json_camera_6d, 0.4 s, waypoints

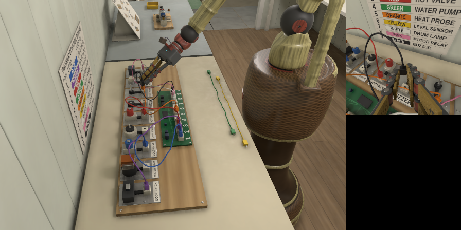R -117 -159 1273, -69 73 -2, -55 -50 67, 16. Base. Camera 807, -1 -79 -62
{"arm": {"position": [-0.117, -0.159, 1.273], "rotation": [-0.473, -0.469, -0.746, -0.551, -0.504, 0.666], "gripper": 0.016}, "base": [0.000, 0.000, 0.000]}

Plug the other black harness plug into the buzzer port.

{"arm": {"position": [-0.119, -0.123, 1.274], "rotation": [-0.467, -0.471, -0.749, -0.551, -0.507, 0.663], "gripper": 0.000}, "base": [0.000, 0.000, 0.000]}
